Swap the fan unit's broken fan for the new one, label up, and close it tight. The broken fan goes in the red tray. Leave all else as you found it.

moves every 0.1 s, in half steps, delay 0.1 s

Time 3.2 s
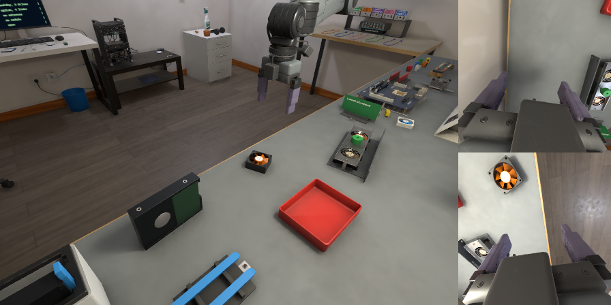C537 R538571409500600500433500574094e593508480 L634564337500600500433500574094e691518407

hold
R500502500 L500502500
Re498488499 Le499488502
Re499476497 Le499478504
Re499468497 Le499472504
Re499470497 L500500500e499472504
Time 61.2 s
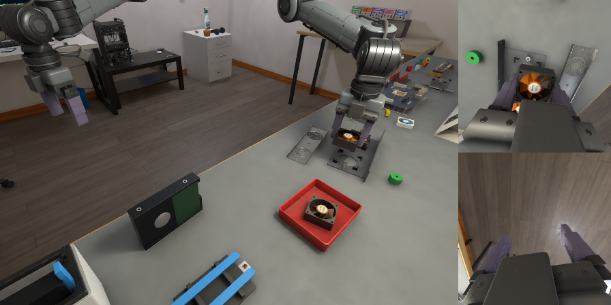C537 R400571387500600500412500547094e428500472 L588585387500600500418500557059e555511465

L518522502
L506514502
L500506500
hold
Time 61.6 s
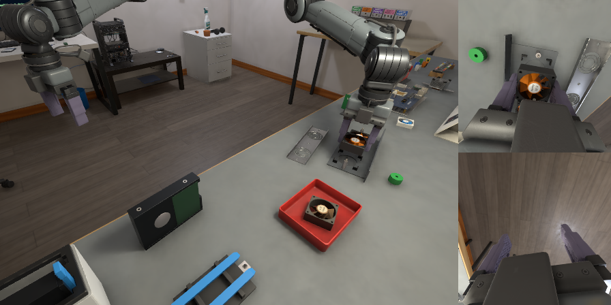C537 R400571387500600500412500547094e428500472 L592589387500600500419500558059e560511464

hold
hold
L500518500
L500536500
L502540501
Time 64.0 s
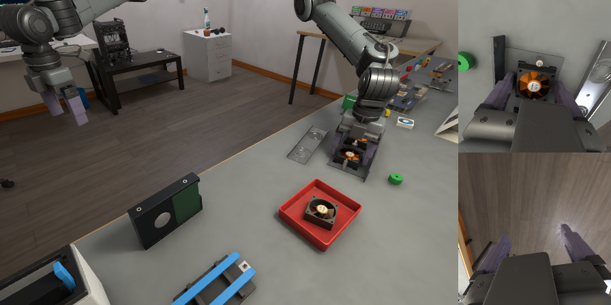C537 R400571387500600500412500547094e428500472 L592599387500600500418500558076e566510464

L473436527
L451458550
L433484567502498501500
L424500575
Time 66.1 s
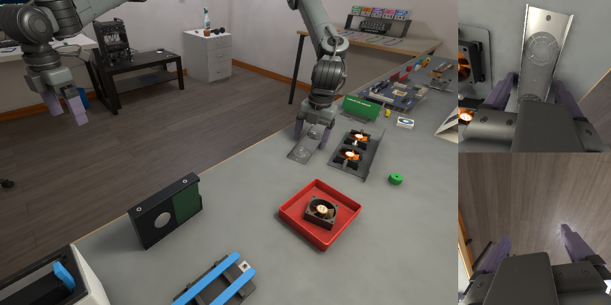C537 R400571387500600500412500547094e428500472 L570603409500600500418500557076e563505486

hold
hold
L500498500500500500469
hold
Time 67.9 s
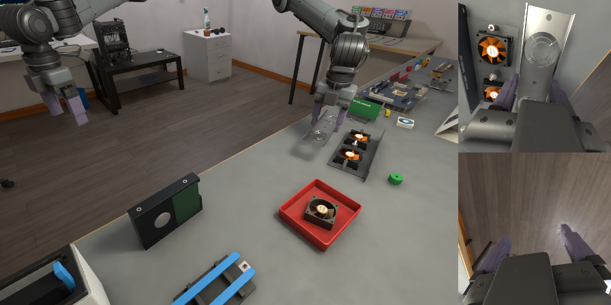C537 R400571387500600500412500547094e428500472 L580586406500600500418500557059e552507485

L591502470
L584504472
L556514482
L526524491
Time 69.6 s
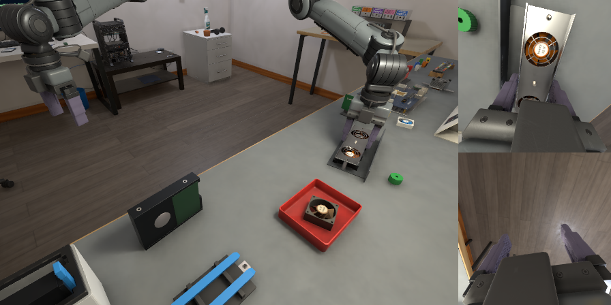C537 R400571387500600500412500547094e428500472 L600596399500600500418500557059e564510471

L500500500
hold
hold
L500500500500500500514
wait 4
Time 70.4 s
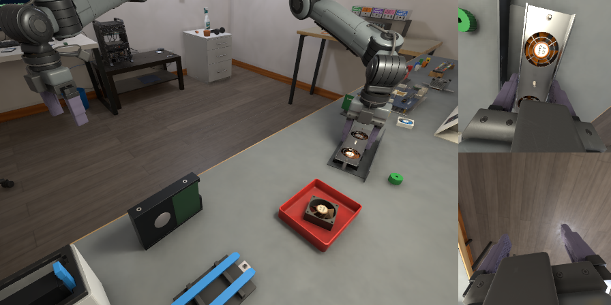C537 R400571387500600500412500547094e428500472 L600596399500600500418500557059e565509471

hold
L499490497500498500500
L499468496500494500500
L505456485500472500496
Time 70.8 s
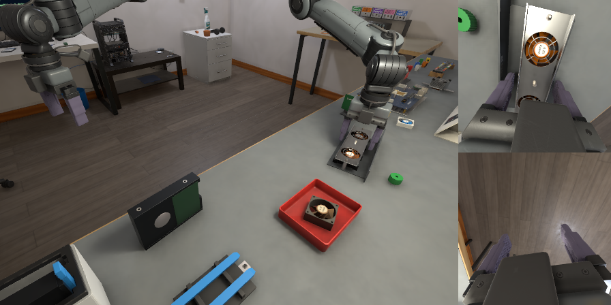C537 R400571387500600500412500547094e428500472 L600595399500600500418500557073e564510471

L513460471500438500500
L517472459500414500492
L518488455500404500500
L518498455500402500492
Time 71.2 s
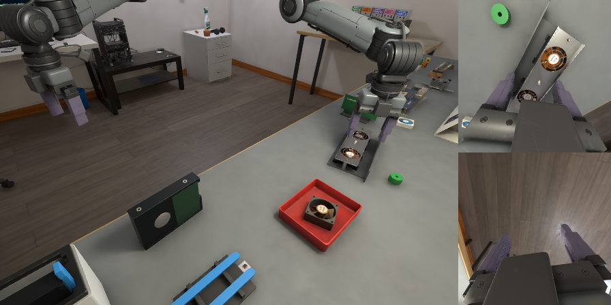C537 R400571387500600500412500547094e428500472 L603587393500600500402500519069e556512463

L521498454500402500500
L521498452500402500496
L521500452500402500500
L518500455500402500497
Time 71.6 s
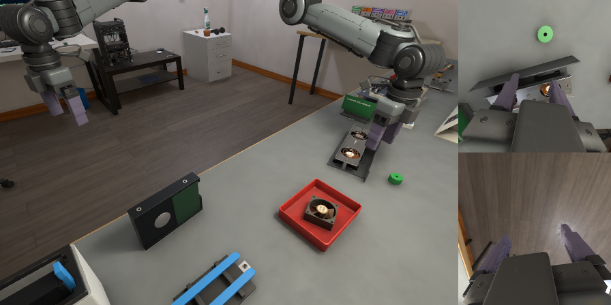C537 R400571387500600500412500547094e428501472 L607587383500600500416499446057e555512453

L518500455501402498500
L519500453501402498496
L521500454500402500500
L517508459500414500500
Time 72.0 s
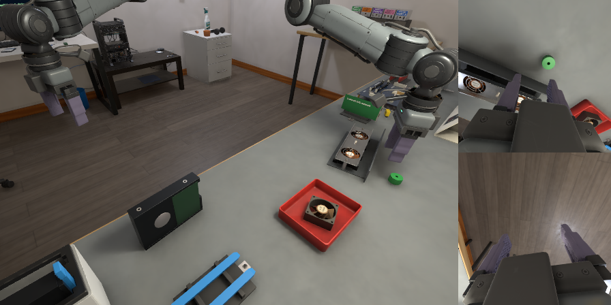C537 R400571387500600500412500547094e428501472 L611587373500600500476500403050e558511443

L514520469501434498500
L507524483501460498500
L502518494500484500500
L501510498
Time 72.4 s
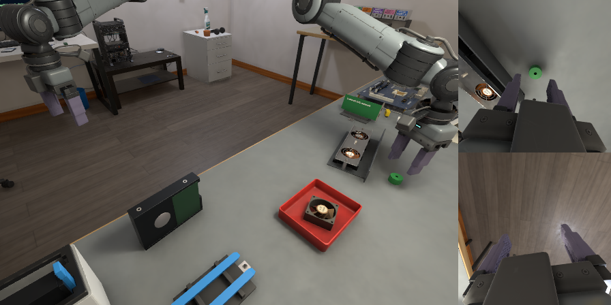C537 R400571387500600500412500547094e428501472 L614590366500600500527500404050e560509432

hold
L500500500
hold
hold
L500514500
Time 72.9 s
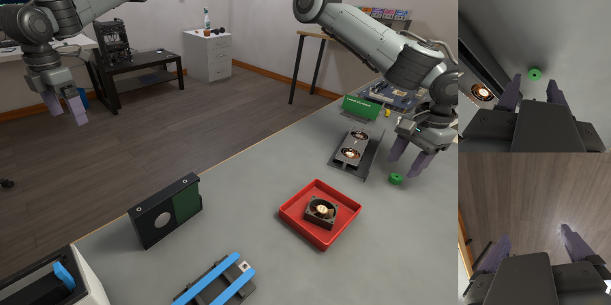C537 R400571387500600500412500547094e428500472 L614592366500600500528500404050e560508431

L500530500
L500538500
L500536500
L500524500
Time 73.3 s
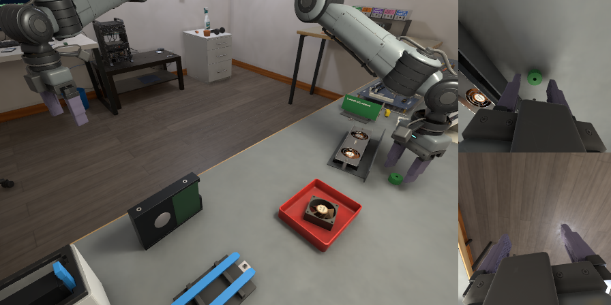C537 R400571387500600500412500547094e428500472 L614597366500600500528500404050e561507429

L500514500
hold
hold
L500500500500500500466
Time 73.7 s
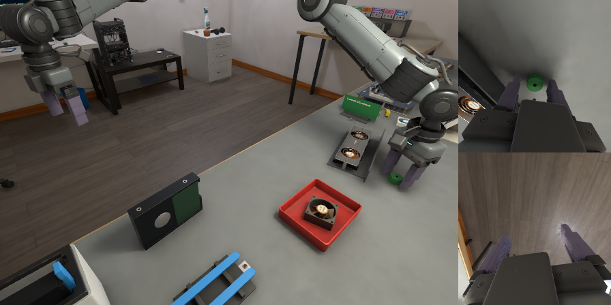C537 R400571387500600500412500547094e428500472 L614601366500600500528500404050e562507428

hold
hold
hold
hold
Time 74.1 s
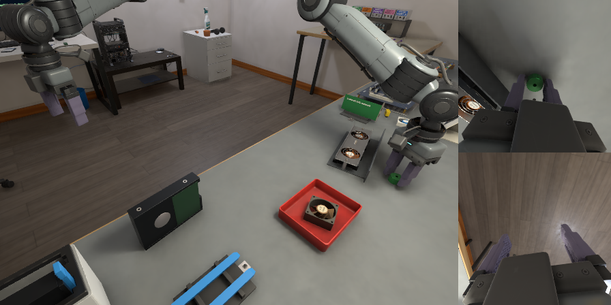C537 R400571387500600500412500547094e428500472 L614601366500600500528500404030e562507428

hold
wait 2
L500478500
L499454502500496500500
L496436511500480500500
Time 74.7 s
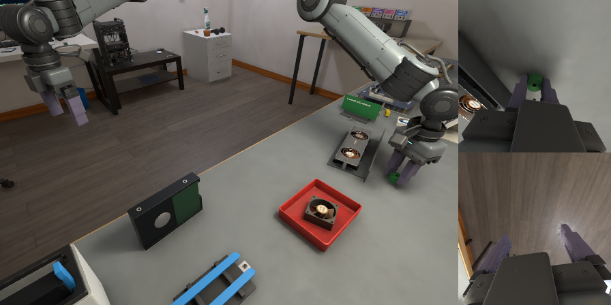C537 R400571387500600500412500547094e428500472 L614599366500600500528500404028e561507428

L492430520500460500500
L485452535500432500500
L479480546500412500500
L476496551502402501500
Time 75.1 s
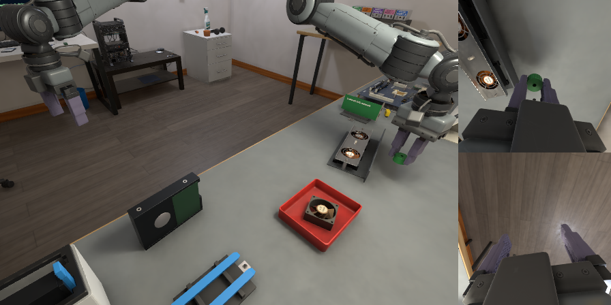C537 R400571387500600500412500547094e428500472 L613586370500600499556499417028e555510435

L478500550502402501500e467504517
L480500550502402501500
L480502552502402501500
L478502550500402500500
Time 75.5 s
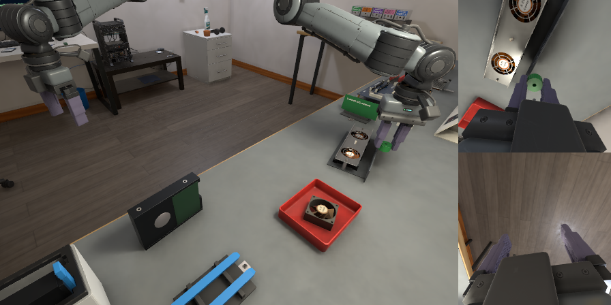C537 R400571387500600500412500547094e428500472 L608585382500600500597500478028e547511439

L479500548500402500500
L478502550502402501500e457490484
L481504548502406501500e456488480
L484510539502426501500e460488475
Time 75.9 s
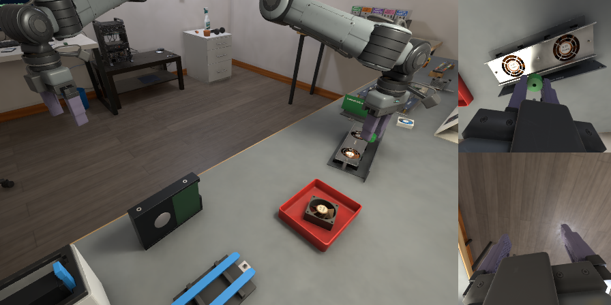C537 R400571387500600500412500547094e428500472 L603585393500600499586500550028e537509436

L488516526502450501500e469488478
L496516511501476498500e484492485
L499514504500494500500
L500508500500500500500
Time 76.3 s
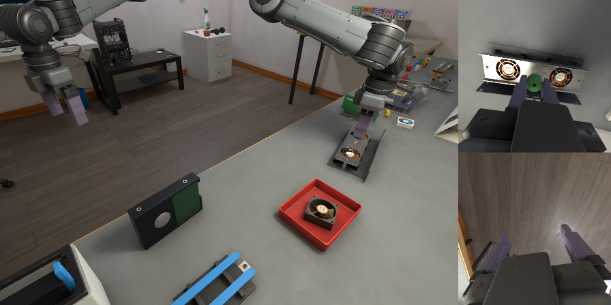C537 R400571387500600500412500547094e428500472 L600588399500600500559500581028e531507432

hold
hold
hold
L500502500500490500500
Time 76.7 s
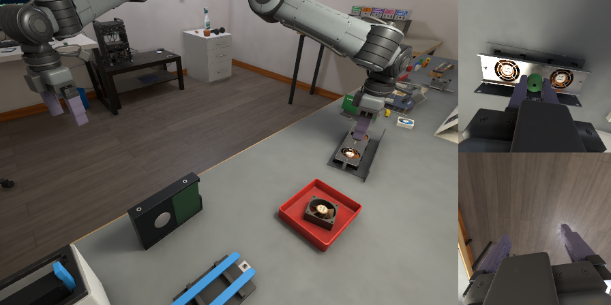C537 R400571387500600500412500547094e428500472 L600589399500600500559500581028e530507431

L499504502500482500500
L498506499500478500500
L498506499500476500500
L500504500500478500500
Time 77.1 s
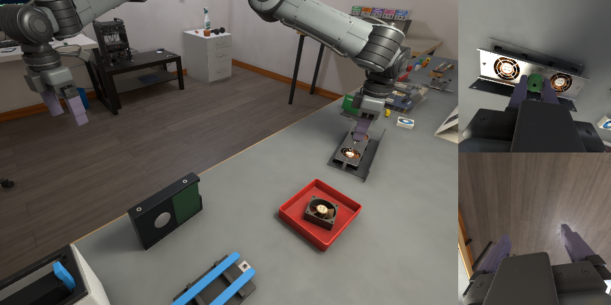C537 R400571387500600500412500547094e428500472 L600590399500600500547500588028e530506429

L500504500500484500500
L500504500500490500500
hold
hold
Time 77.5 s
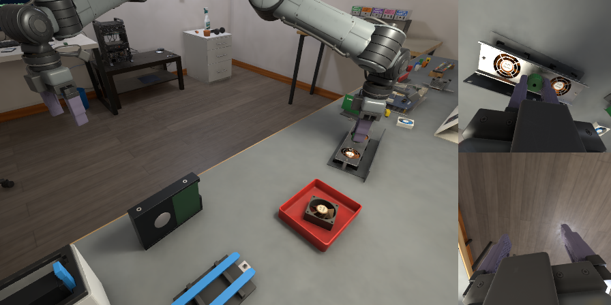C537 R400571387500600500412500547094e428500472 L600591399500600500537500593028e529504426

L500504500
L500506500500506500500
L500504500500536500500
L500502500500568500500e507518550
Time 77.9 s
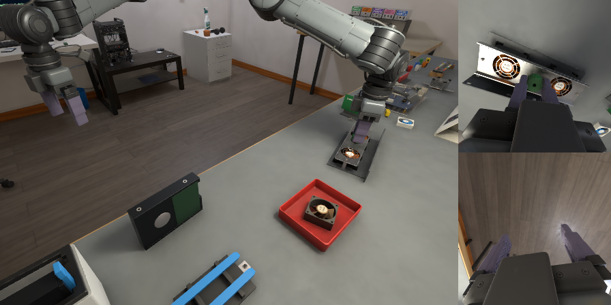C537 R400571387500600500412500547094e428500472 L600592399500600500542500591029e529504426

L500502500500592500500
L500502500500606500500
L498502499500612500500
L498502499500614500500
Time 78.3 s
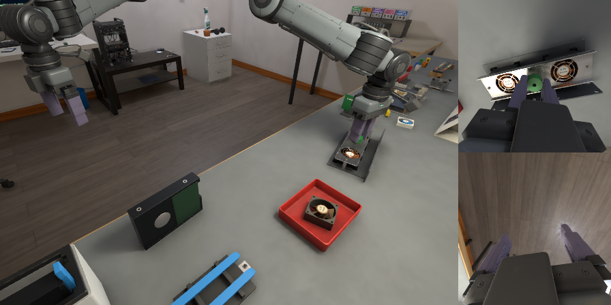C537 R400571387500600500412500547094e428500472 L600592399500600500591500541028e532509438

L497502501500614500500e517512568
L499502502500614500500
L499502502501614498500
L499502502501614498500
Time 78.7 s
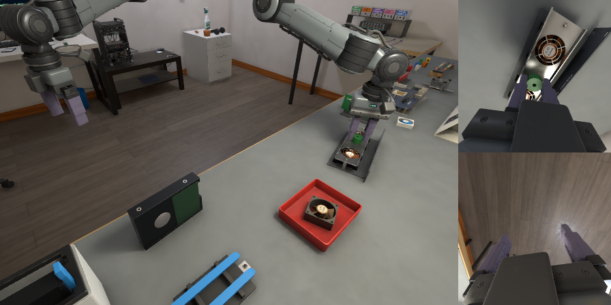C537 R400571387500600500412500547094e428500472 L600592399500600500590500457028e535511452

L499502502500614500500
L499502502501614498500
L499502502501614498500
L499502502500614500500
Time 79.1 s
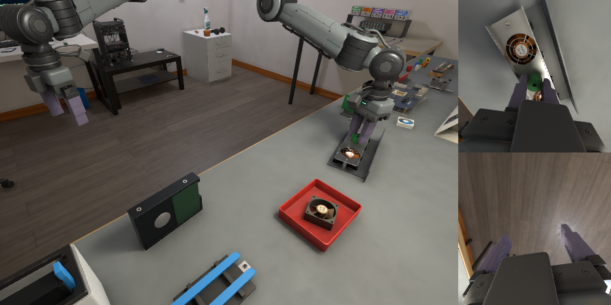C537 R400571387500600500412500547094e428500472 L600592399500600500526500403028e539511460

L499502502500614500500
L500502500500614500500
L500502500500614500500
L500502500501614498500e542498521
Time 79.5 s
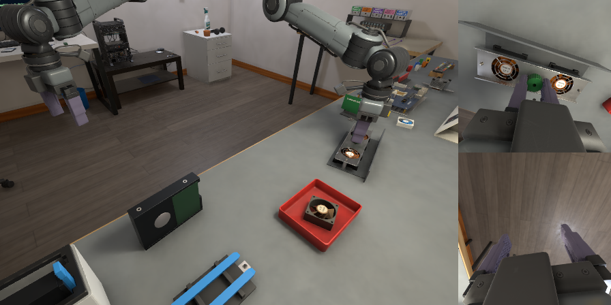C537 R400571387500600500412500547094e428500472 L600592399499600500444500417028e544512465

L500502500500614500500
L500502500500614500500
L500502500498614499500e560494516
L500502500500614500500
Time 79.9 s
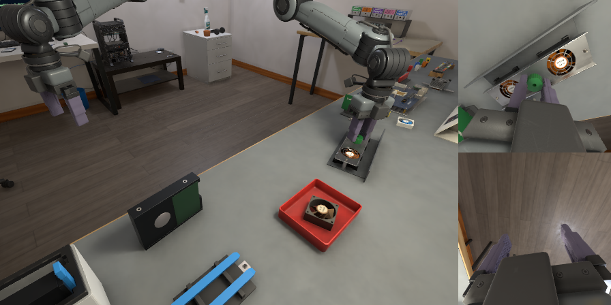C537 R400571387500600500412500547094e428500472 L600592399500600500401500489028e552511468

L500502500500614500500
L500502500498614499500
L498502499498614499500
L498500499500612500500
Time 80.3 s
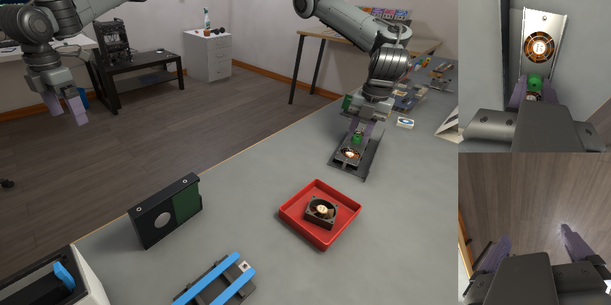C537 R400571387500600500412500547094e428500472 L600592399500600500427500569028e568509471

L498500499501612498500e582470507
L498500499500614500500
L498500499500614500500
L497500501500612500500e571460493
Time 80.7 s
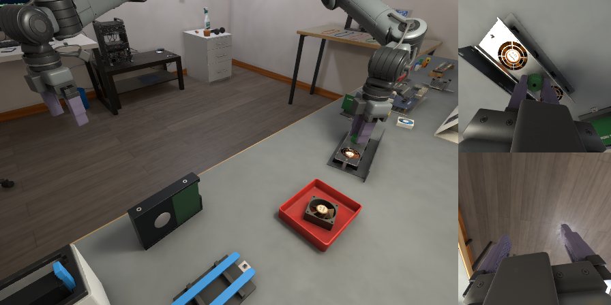C537 R400571387500600500412500547094e428500472 L600592399500600500505500600028e586502472

L497500501500610500500
L497500501500612500500e564458482
L497500501500612500500
L497500501500612500500e557454472
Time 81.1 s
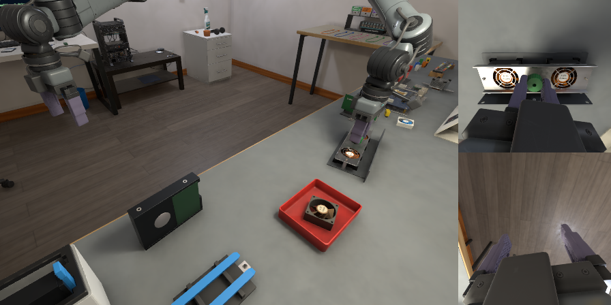C537 R400571387500600500412500547094e428500472 L600592399500600500579500561028e602493469

L497500501500612500500
L497500501500612500500e547454464
L499500502500612500500
L499500502500612500500e539456456
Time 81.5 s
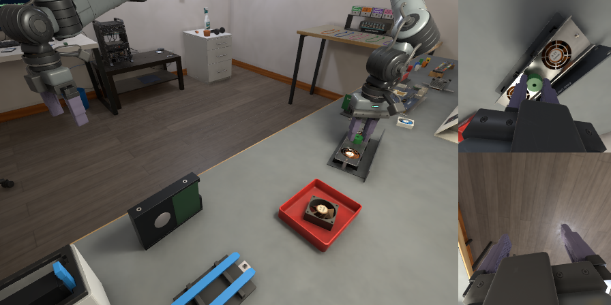C537 R400571387500600500412500547094e428500472 L600592399500600500598500480028e614482462

L499500504500612500500
L499500504500608500500e527458452
L499500502501590498500
L499500502501566498515e515464450
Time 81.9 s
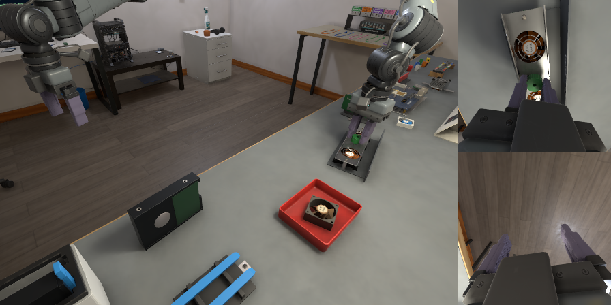C537 R400571387500600500412500547094e428500472 L600592399500600499552500414028e622472452

L499500502500536500500
hold
hold
hold
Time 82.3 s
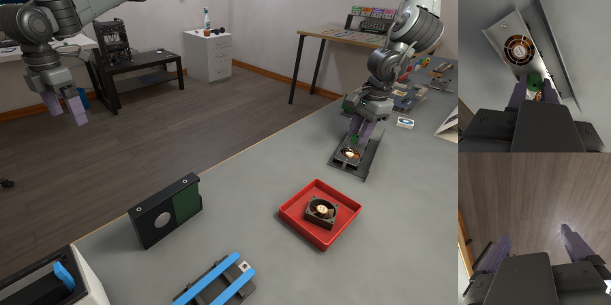C537 R400571387500600500412500547094e428500472 L600592400500600500530500405037e624467445

hold
hold
hold
hold
hold
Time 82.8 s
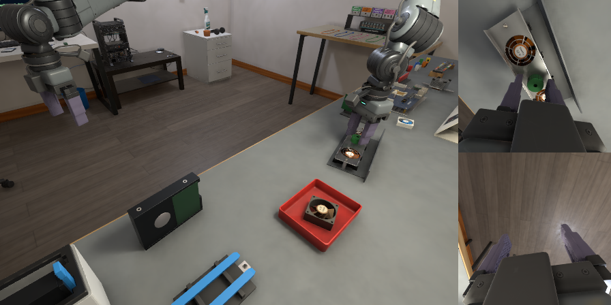C537 R400571387500600500412500547094e428500472 L600592399500600500531500405043e624467445

hold
hold
L501500498
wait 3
L500498500500466500500
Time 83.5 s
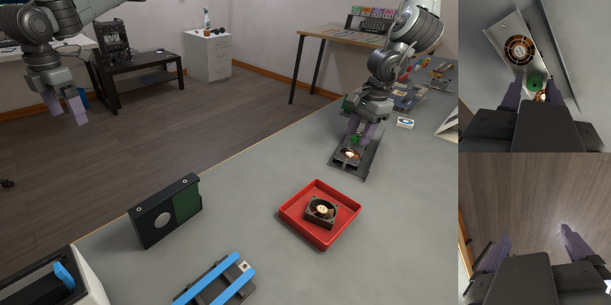C537 R400571387500600500412500547094e428500472 L600592399500600499531500405043e624467445

L500496500500428500500
L499496502502406501500
L500498500500394500500e478542545
L500500500501388498500
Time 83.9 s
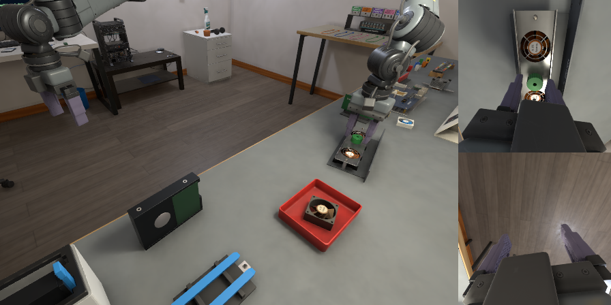C537 R400571387500600500412500547094e428500472 L600591399500600500577500436043e622471450

L501502503500388500500e466548548
L501500498500388500500
L500500500500388500500e456548541
L500500500500388500500
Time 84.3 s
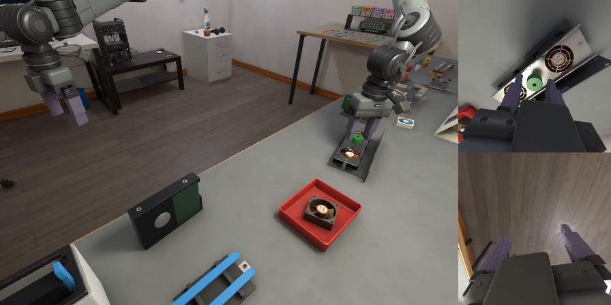C537 R400571387500600500412500547094e428501472 L600591399500600500599500516043e615481461

L499502502500388500500e446548533
L501500498501388498500
L498500499500388500500e438546523
L501500498500388500500
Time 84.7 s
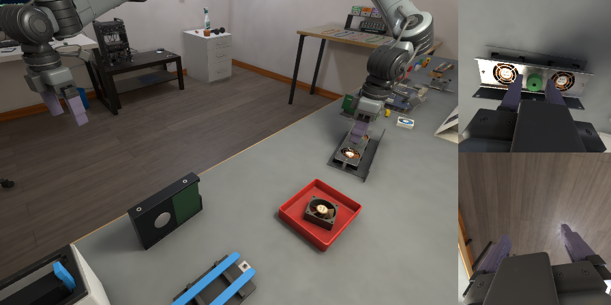C537 R400571387500600500412500547094e428500472 L600591399500600500552500586043e604491468

L500502500500388500500e430544516
L501500498501388498500
L497500501500388500500
L500500500500388500500e418536502
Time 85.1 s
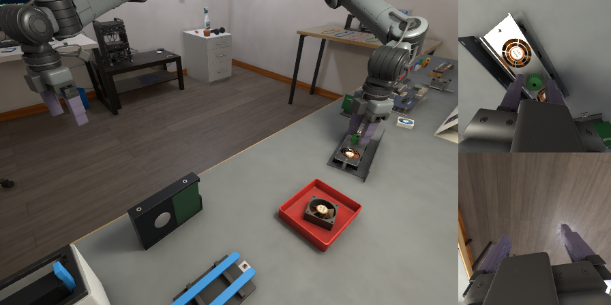C537 R400571387500600500412500547094e428501472 L600591399500600500469500595043e588501472

L500500500500388500500
L498500499500388500500
L501500498501388498500
L501500498501388498500
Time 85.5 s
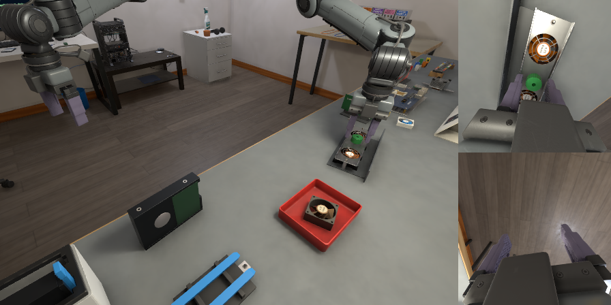C537 R400571387500600500412500547094e428501472 L600591399500600500407500538043e570508471

L501500498500388500500
L500500500500388500500
L500500500500388500500
L501500498501390498500
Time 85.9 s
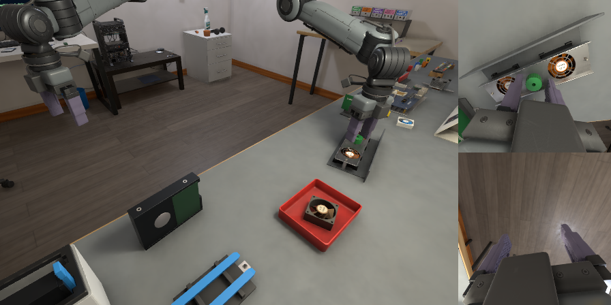C537 R400571387500600500412500547094e428501472 L600591399499600500411499454043e555511469

L501500498501390498500
L503498499500388500500
L502500501500388500500
L500500500501388498500
